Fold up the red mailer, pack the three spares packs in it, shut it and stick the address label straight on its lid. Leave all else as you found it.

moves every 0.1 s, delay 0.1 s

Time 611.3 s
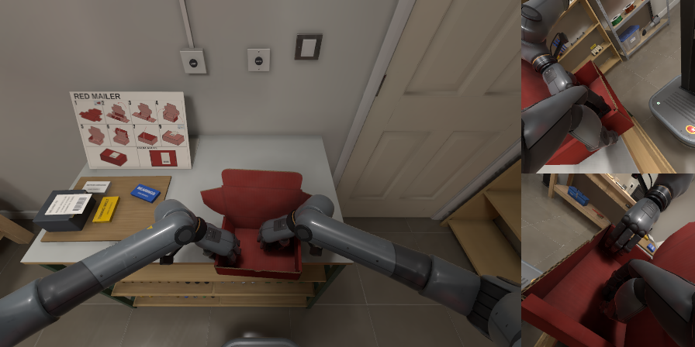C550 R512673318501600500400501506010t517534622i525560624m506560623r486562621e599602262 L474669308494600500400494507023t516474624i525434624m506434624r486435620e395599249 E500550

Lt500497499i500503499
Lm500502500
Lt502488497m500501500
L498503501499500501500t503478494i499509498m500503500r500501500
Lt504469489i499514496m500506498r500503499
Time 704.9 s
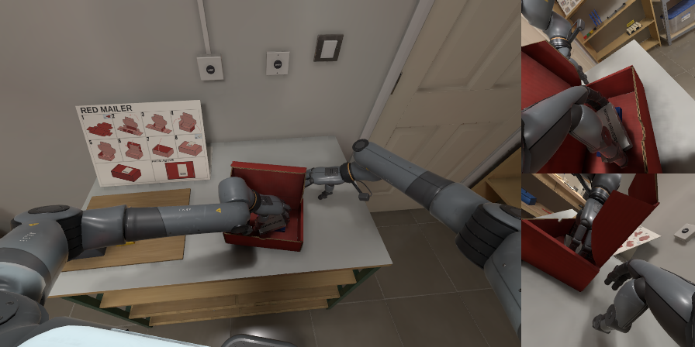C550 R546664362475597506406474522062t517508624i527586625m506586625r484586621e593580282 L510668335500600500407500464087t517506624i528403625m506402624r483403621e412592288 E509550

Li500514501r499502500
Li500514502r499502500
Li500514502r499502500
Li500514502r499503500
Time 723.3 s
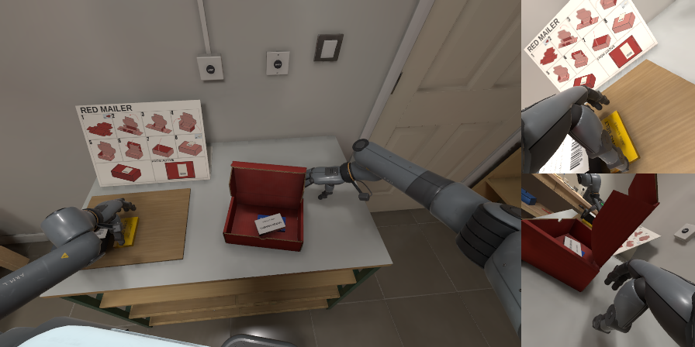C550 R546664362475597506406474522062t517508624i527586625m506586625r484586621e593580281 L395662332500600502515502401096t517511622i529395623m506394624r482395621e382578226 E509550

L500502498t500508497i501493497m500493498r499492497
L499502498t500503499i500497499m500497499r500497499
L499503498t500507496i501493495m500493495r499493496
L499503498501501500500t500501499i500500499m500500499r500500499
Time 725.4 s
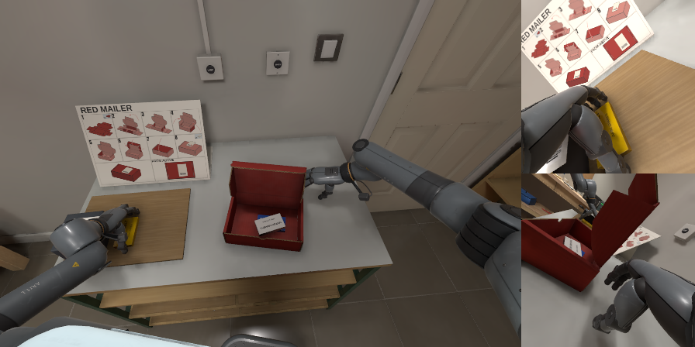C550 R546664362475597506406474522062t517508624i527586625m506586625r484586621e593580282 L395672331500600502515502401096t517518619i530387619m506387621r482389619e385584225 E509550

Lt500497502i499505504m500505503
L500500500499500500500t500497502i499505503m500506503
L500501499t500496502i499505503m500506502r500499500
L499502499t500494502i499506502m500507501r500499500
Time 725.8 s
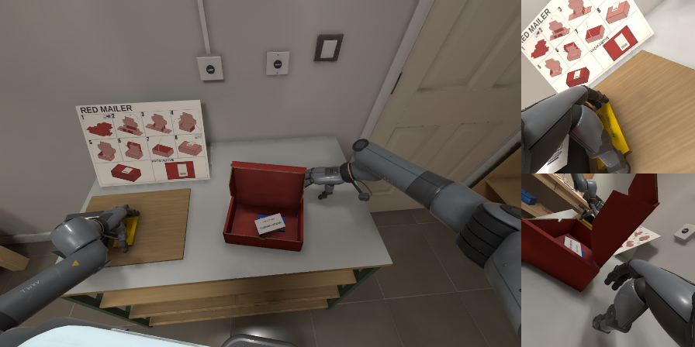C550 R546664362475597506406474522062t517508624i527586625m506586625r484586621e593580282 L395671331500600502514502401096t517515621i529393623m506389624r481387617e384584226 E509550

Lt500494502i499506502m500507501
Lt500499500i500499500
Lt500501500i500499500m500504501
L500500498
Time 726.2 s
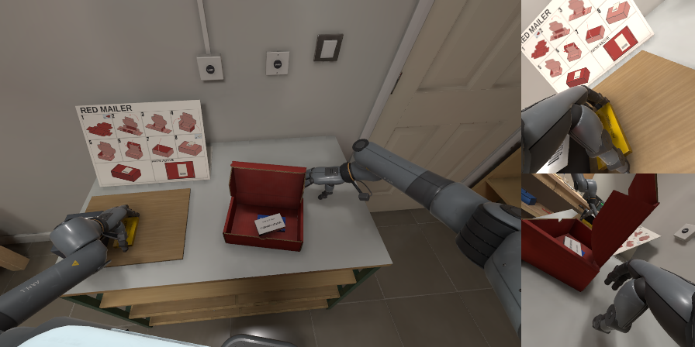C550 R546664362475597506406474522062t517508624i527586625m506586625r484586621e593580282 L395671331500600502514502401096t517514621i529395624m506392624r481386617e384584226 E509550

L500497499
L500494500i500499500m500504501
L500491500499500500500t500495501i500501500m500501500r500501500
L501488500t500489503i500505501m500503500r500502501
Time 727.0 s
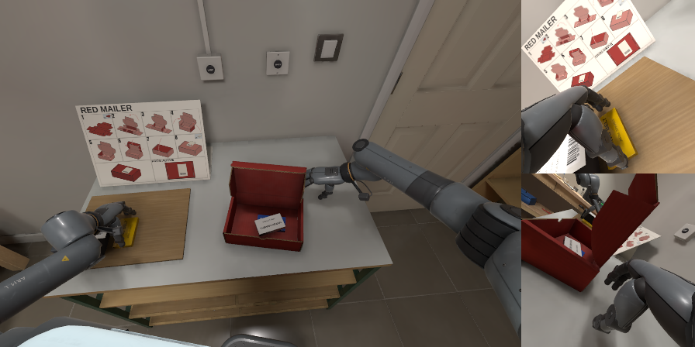C550 R546664362475597506406474522062t517508624i527586625m506586625r484586621e593580282 L395662331500600501515501401093t517508623i528400625m506398625r482396620e381577225 E509550

L501497500
hold
hold
Lt500502500i500498500m500498500r500498500
L500502500i500497500
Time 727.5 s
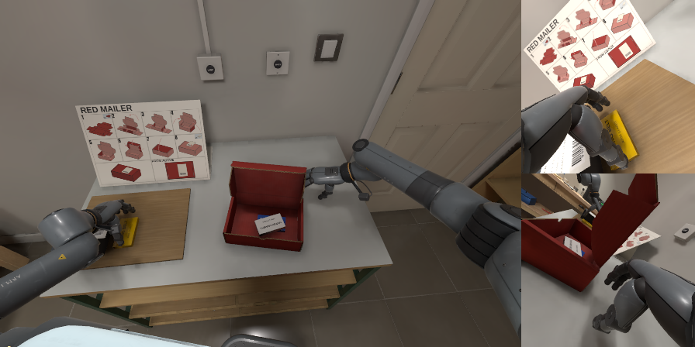C550 R546664362475597506406474522062t517508624i527586625m506586625r484586621e594580281 L395662331500600501515501401094t517509623i529398625m506398625r482398621e381577225 E509550

L499505500i500499500
L499506499t500503499i500497499m500496500r500496500
L500506499t500502499i500498499m500498500r500498500
L499506499500501500500t500505498i501495498m500495499r500495499
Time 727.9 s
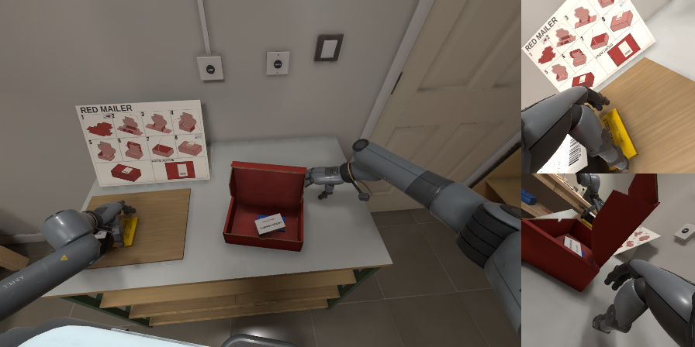C550 R546664362475597506406474522062t517508624i527586625m506586625r484586621e594580281 L395664330500600501515501401096t516511622i529395624m506394625r482394621e382579225 E509550

L499505499
L499505500t500507497i501494497m500494497r499494498
L500506500
L500506500
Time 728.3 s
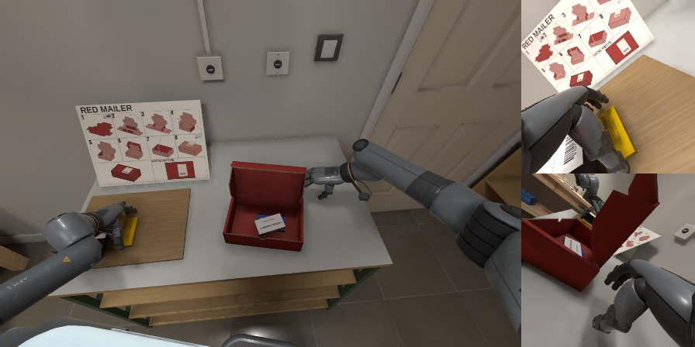C550 R546664362475597506406474522062t517508624i527586625m506586625r484586621e594580282 L395667330500600501514501401096t516518620i530389621m506388622r482388619e382580226 E509550

L500505499
L500505499t501500500
L500506500
L500506500
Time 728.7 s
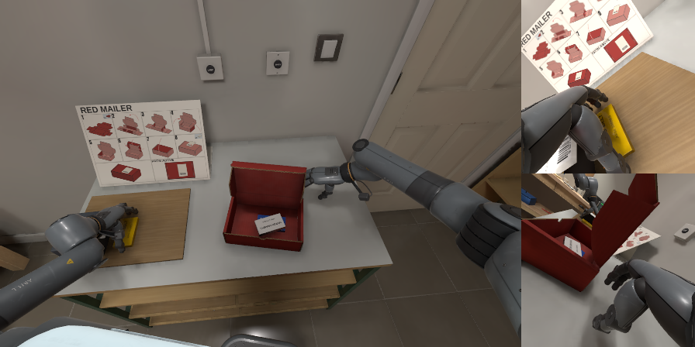C550 R546664362475597506406474522062t517508624i527586625m506586625r484586621e593580282 L395669330500600501514501401096t517519619i530388620m506388622r481387619e383582226 E509550

L500506500
L500506500
L500505500
L500505500
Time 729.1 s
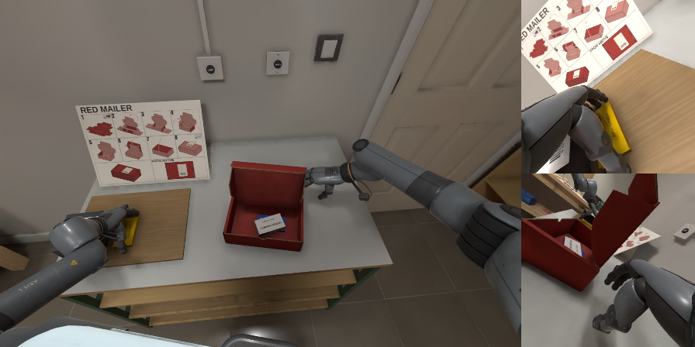C550 R546664362475597506406474522062t517508624i527586625m506586625r484586621e593580282 L395672330500600501514501401096t517519619i530388620m506388621r481387618e384584226 E509550

L500500500
L500499499
hold
hold
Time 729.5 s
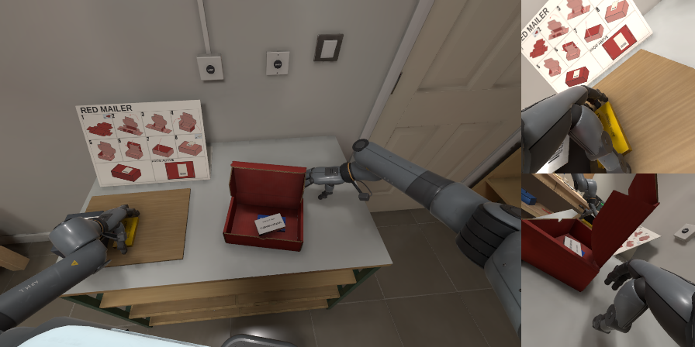C550 R546664362475597506406474522062t517508624i527586625m506586625r484586621e594580281 L395671330500600501514501401096t517519619i530388620m506387621r481387618e384584226 E509550

Lr500500499
hold
hold
L500501500499500503500
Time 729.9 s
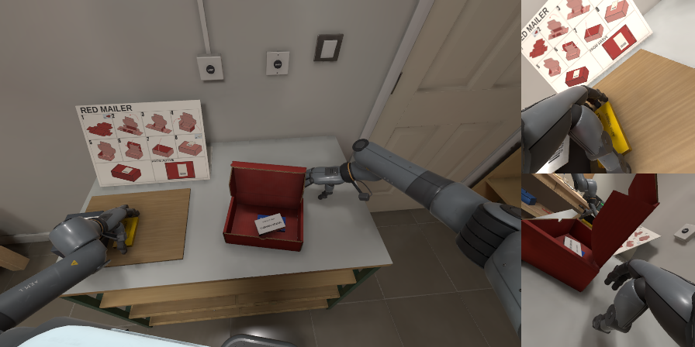C550 R546664362475597506406474522062t517508624i527586625m506586625r484586621e593580282 L395671330500600501514501401096t517519619i530388620m506387621r481388618e384584226 E509550

L501501500499500506500
L502501500499500508500
L502501500499500508500
hold
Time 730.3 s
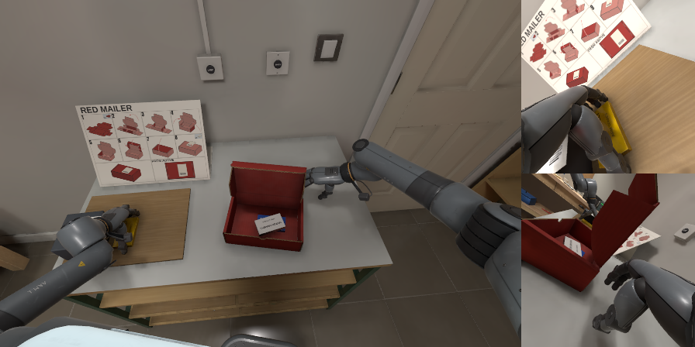C550 R546664362475597506406474522062t517508624i527586625m506586625r484586621e593580282 L395672330488599499514501401096t517519619i530388620m506387621r481387618e386587226 E509550

hold
hold
Lt500494503i499506503m500505503r500504503
Lt500489504i499511504m500510503r501509504
Lt500488504i499512504m500512503r501511503
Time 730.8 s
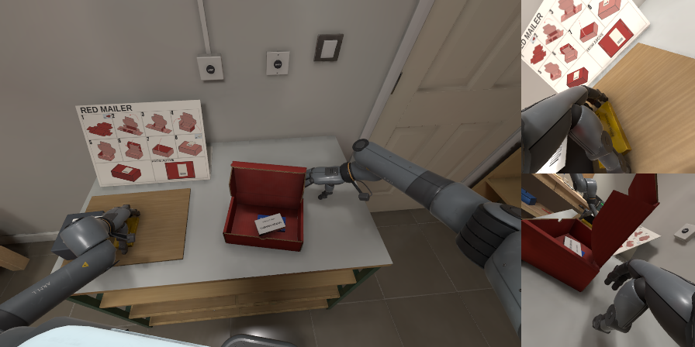C550 R546664362475597506406474522062t517508624i527586625m506586625r484586621e593580282 L395671330488599499514501401096t517516621i529391622m506388623r482389619e386587226 E509550

L500502499499500500500t500497501i500501500m500501500r500505501
Lt500493502i500502501m500499500
Lt500486503i500506502m500499500r500501500
Lt500485503i500508502m500502500r500503501
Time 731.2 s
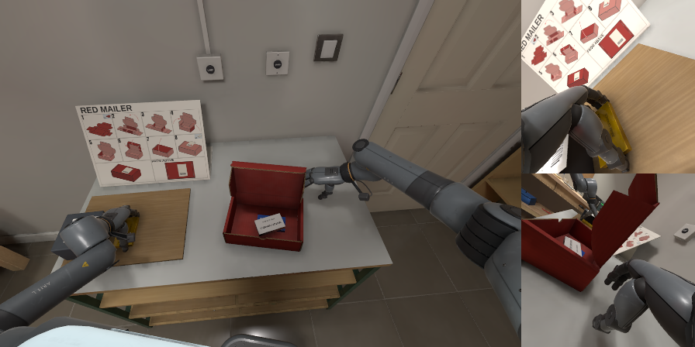C550 R546664362475597506406474522062t517508624i527586625m506586625r484586621e593580282 L395671331488599500513501401096t517510623i529394623m506393624r482396621e386587226 E509550

Lt500482504i499512504m500508502r500504501
Li499514504
Lt501482504
Lm500504501
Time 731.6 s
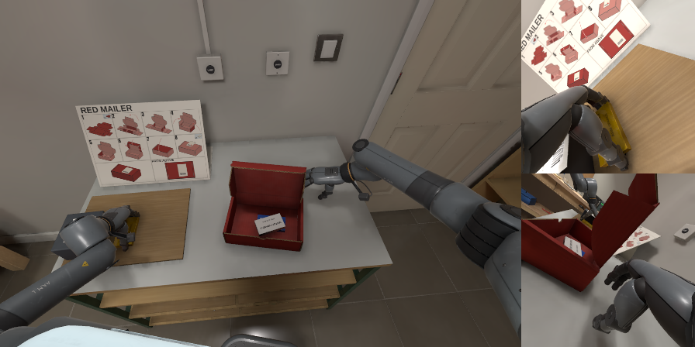C550 R546664362475597506406474522062t517508624i527586625m506586625r484586621e593580282 L395671331488599500513501401096t516510623i529395624m506397625r482397621e386587226 E509550

Li499512503m500502500
hold
L499503498
L500499498
L500496498
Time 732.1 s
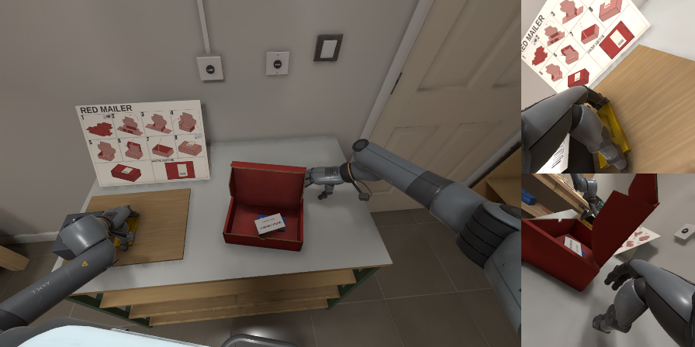C550 R546664362475597506406474522062t517508624i527586625m506586625r484586621e593580282 L395670330488599500514501401096t516511622i529396624m506397625r482398621e386586226 E509550

L501494499t503479504
L504490501
L509488501
L513488501t500484502i499509501m500505500
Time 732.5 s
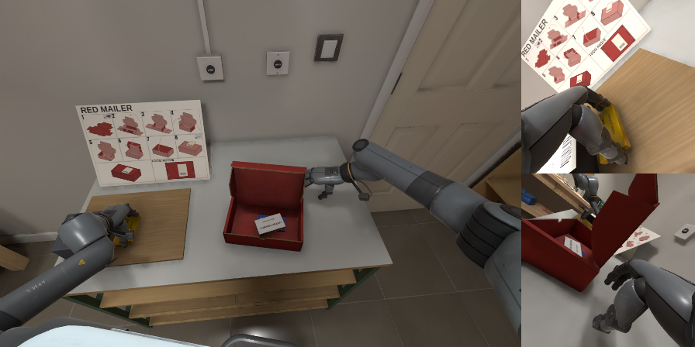C550 R546664362475597506406474522062t517508624i527586625m506586625r484586621e593580282 L397666331488599499513501401078t518497626i528407627m506399625r483399622e385584226 E509550

L515487502t499491501i500503500
L512488503i500499499m500504500
L506493501t500499500i501497499
Lt499517497i501488497m500498500r500502499
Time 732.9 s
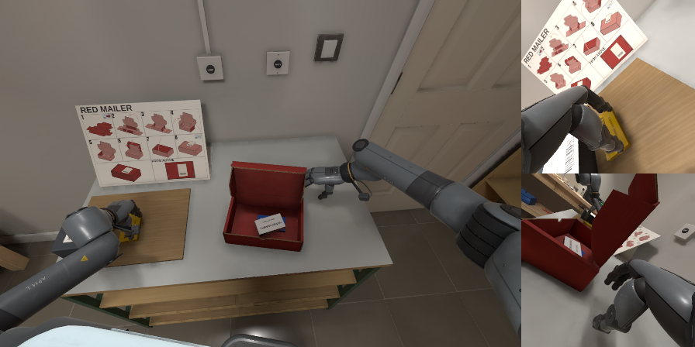C550 R546664362475597506406474522062t517508624i527586625m506586625r484586621e593580281 L402662331488599499514500401063t517488627i527414628m506403625r483399622e384584226 E509550

Li501489497
Li501490497
Lt500508499i501491498m500496500r500497500
L498501501
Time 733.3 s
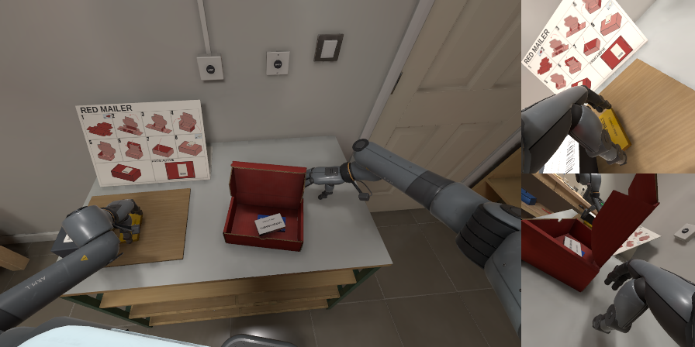C550 R546664362475597506406474522062t517508624i527586625m506586625r484586621e594580281 L402662331488599499514500401087t516505624i528405627m506400625r483401621e384584226 E509550

L496503502500499499500t501504499i501492498m500496500r500496500
L495503503500498499500t500503499i501495498m500497499r500496500
L495503503
L495504503500499499500t500504499i500495499m500496500r500496500
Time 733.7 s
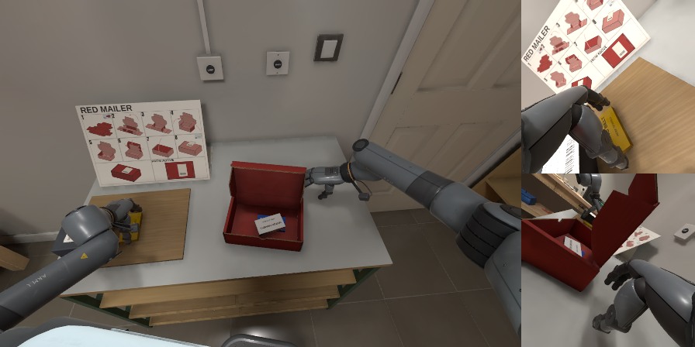C550 R546664362475597506406474522062t517508624i527586625m506586625r484586621e594580282 L400663332489599499515500401096t517510623i529399625m506396624r482395621e384584227 E509550

L495504503501499499500t500501500i500496499m500499500r500499500
L495503503501499499500t500505498i501493497m500495499r500496498
L495502503500499499500t500503499m500497499r500497499
L495503503500498499500t500506497i501494497m500493497r499494497
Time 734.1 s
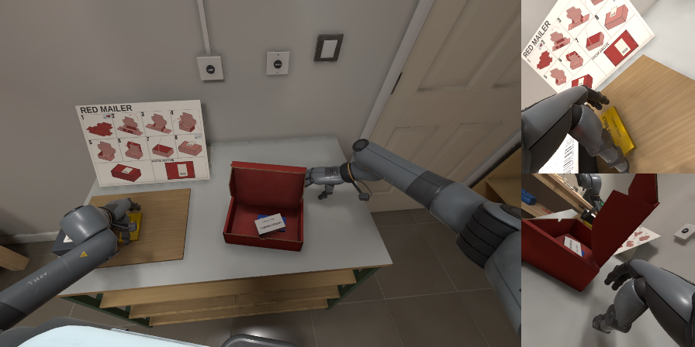C550 R546664362475597506406474522062t517508624i527586625m506586625r484586621e593580282 L397664334491600499517500401096t516515621i529392623m506391624r482391620e385585228 E509550

L496503502
L498502501m500497498
Li500499499
L500500500
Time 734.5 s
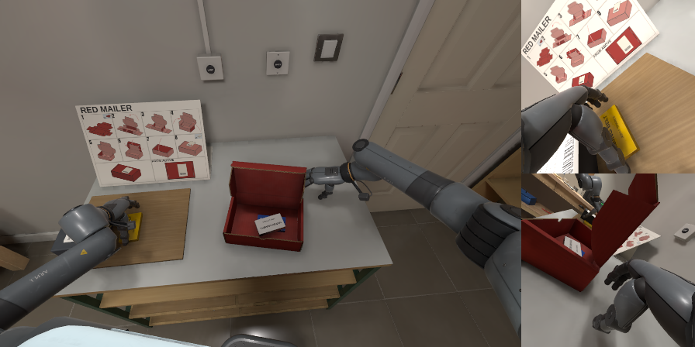C550 R546664362475597506406474522062t517508624i527586625m506586625r484586621e594580281 L396665334491600499518500402096t516519619i530389621m506387621r481387618e385586228 E509550

hold
L500501500
L500506500
L500511500
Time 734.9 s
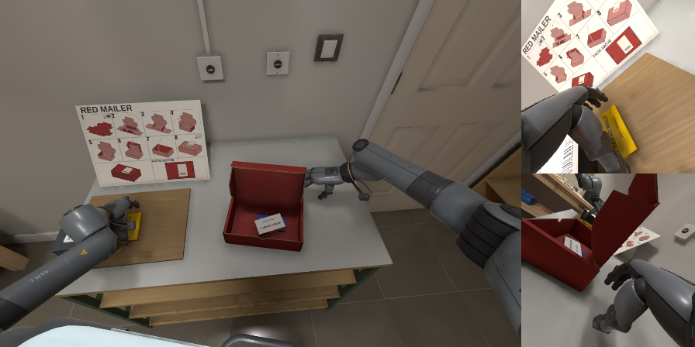C550 R546664362475597506406474522062t517508624i527586625m506586625r484586621e593580282 L396666334492600499518500402096t516519619i530388620m506387621r481387618e385586228 E509550

L500513500
L500512500
L500508499
hold
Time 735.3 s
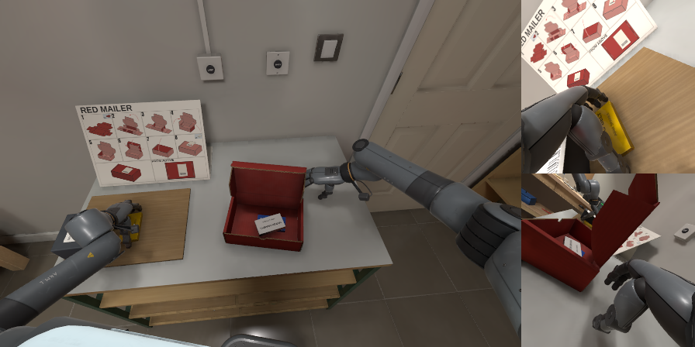C550 R546664362475597506406474522062t517508624i527586625m506586625r484586621e594580281 L396671334491600499518500402096t516519619i530388620m506387621r481387618e387589229 E509550

hold
Lt501496502i500502501m500502501r500502501
Lt500491504i499507504m500508503r501508503
Lt500491504i499508504r501508503
Lt500495502i500502501m500501501
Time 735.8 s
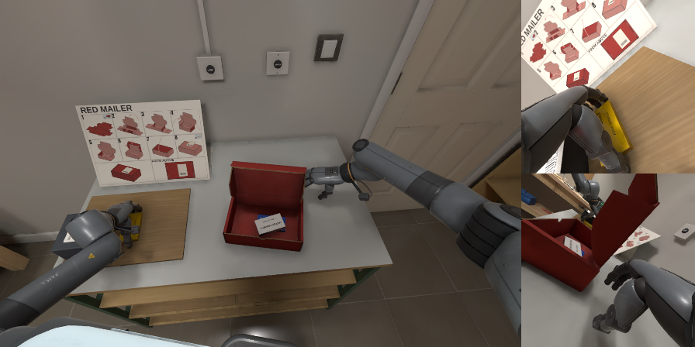C550 R546664362475597506406474522062t517508624i527586625m506586625r484586621e593580282 L396671334491600499518501402096t517514622i529392622m506391623r482392620e387590229 E509550

Lt500493502i500502501m500501501r500503501
Lt500492502i500503500
L501501500i500505501m500503501r500503501
L507501502t500491502i499508502m500507501
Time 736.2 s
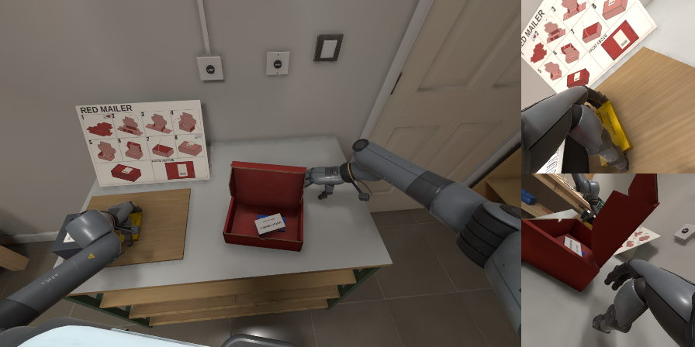C550 R546664362475597506406474522062t517508624i527586625m506586625r484586621e593580282 L396671334491600499518501402096t517510623i529394623m506392624r482395621e387590229 E509550

L514501503i500507503
L518501503t501491503
L519501503m500503501
L519501503
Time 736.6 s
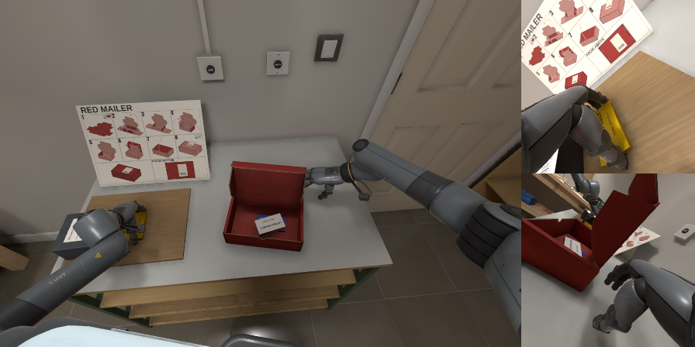C550 R546664362475597506406474522062t517508624i527586625m506586625r484586621e593580282 L402671336491600500518501402096t516511623i529395624m506396624r482396621e389593230 E509550

L518502503
L518502503
L517501503t500492502i500505502m500501500r500501500
L512501502t500497501i500502501
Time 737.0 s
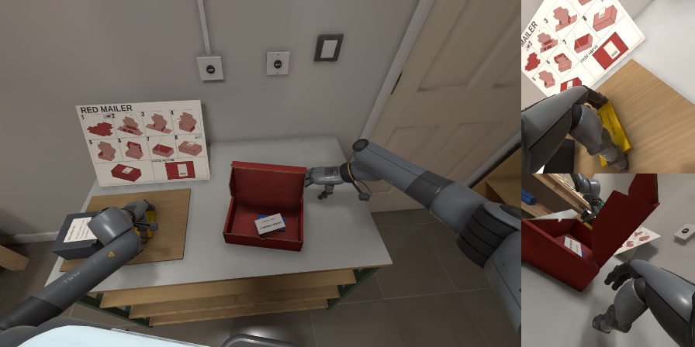C550 R546664362475597506406474522062t517508624i527586625m506586625r484586621e593580282 L409671337491600500518501402096t516510623i529395624m506396625r482396621e392596231 E509550

Lt500501500i500499500m500499500r500499500
Li500498499m500498500r500498500
Lt500501500i500498499m500497500r500498500
Lt500501500i500497499m500497500r500497500
Lt500504498i501492496m500495498r500496499
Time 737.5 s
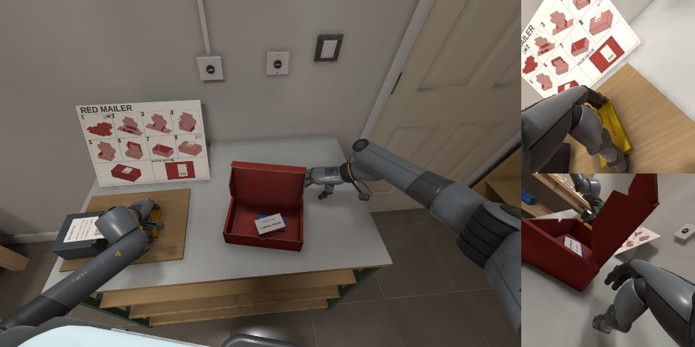C550 R546664362475597506406474522062t517508624i527586625m506586625r484586621e593580282 L412671337491600499518501402096t516513622i529394623m506394625r482394621e392597231 E509550

Li501491495m500495498
Lt501502499i500497498
Li500500499
hold
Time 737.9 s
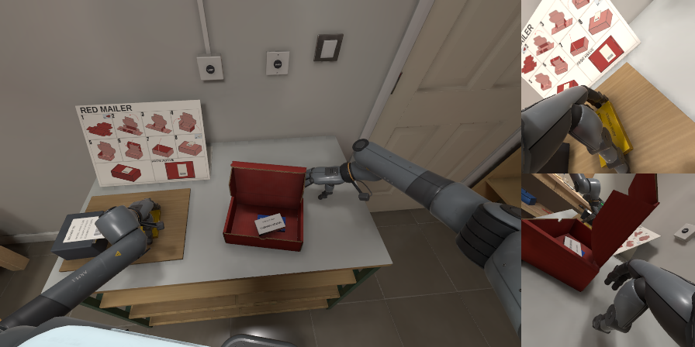C550 R546664362475597506406474522062t517508624i527586625m506586625r484586621e594580281 L412671337491600499518501402096t516517620i529391622m506389623r482391620e392597231 E509550

Li500496498m500501500
Li501494497
hold
L500497500i500498499
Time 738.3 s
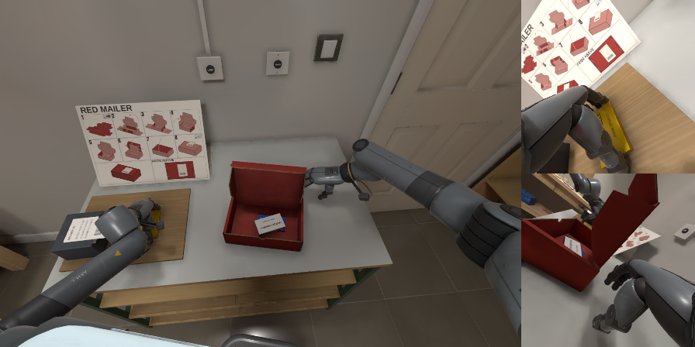C550 R546664362475597506406474522062t517508624i527586625m506586625r484586621e593580282 L412671337491600499518501402096t517516620i529391622m506390623r482391620e392597231 E509550

L499482500500502500500r500499499e490487501
L499468500500505500500e482476501
L499470501500510499500
L498480503499516499500t500497501i500499500m500502501r500502501
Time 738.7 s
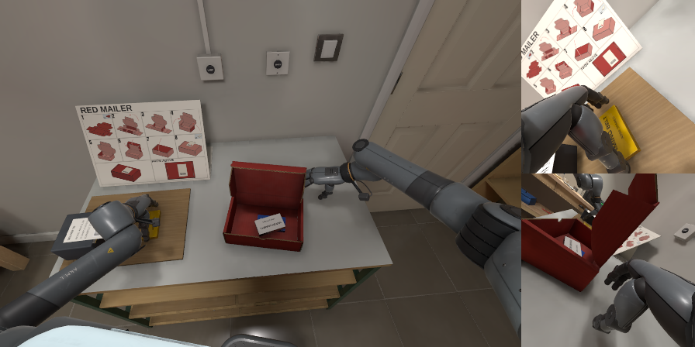C550 R546664362475597506406474522062t517508624i527586625m506586625r484586621e593580282 L411662337491600500513501401096t517517620i529393623m506390623r482390619e386588232 E509550

L497485504499518499500t500496501i500502500m500499500
L497485504499518499500t500492502i500504501m500501500
L497486503499518499500t500501500i500500501m500499500
L498487503499518499500t500498501i500502501m500503501r500503501
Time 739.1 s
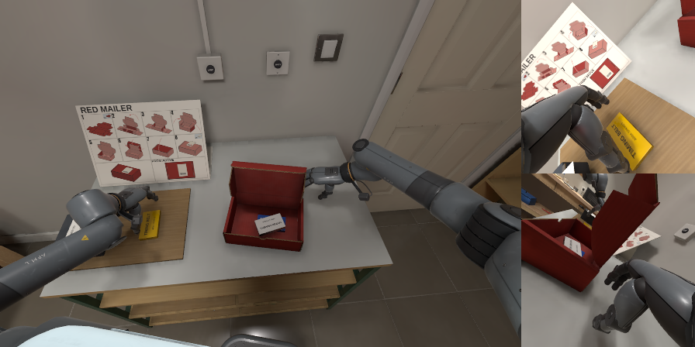C550 R546664362475597506406474522062t517508624i527586625m506586625r484586621e594580281 L410655339492600500486499401096t517511622i529396624m506391623r482392620e379573236 E509550

L499491502499519499500t500502500i500500501m500501501r500502501
L499495501499519498500t500497501i500502500m500504501r500503500
L499497501499518498500m500504501r500502500
L499498501499517499500t500499500i500503501m500500501r500503500
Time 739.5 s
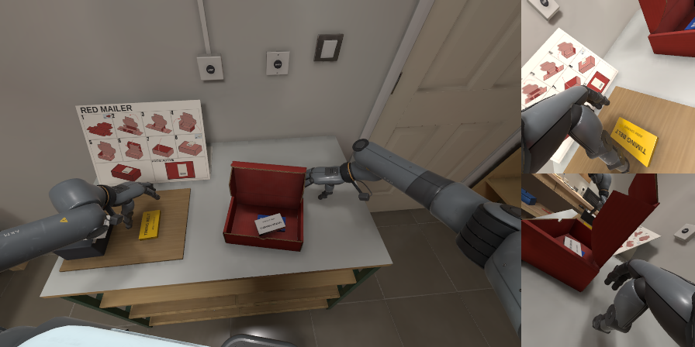C550 R546664362475597506406474522062t517508624i527586625m506586625r484586621e594580282 L410652340494600501458499409096t517511622i529397624m506393624r482395621e376556246 E509550

L498498500499517499500t500498501i500501501m500504501
L497498500499517499500t500497501i500502501m500505500r500503500
L498498500499517499500
L501498500499518499500t500496501i500502500m500501500
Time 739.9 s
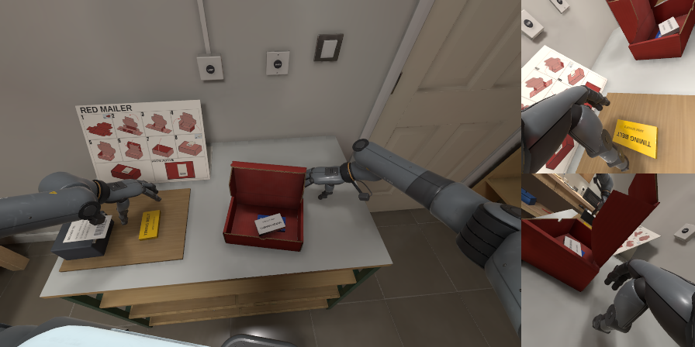C550 R546664362475597506406474522062t517508624i527586625m506586625r484586621e593580281 L409651340495600501436498423094t517509623i529399625m506398625r482398621e377547255 E509550

L501498500499519499500i500499500r500502500
L500498500499519498500t500494501i500501500m500502500r500504500
L500498500499518498500t500498500i500503500m500504500
L500498500499518499500t500497500i500502500m500501500r500503500
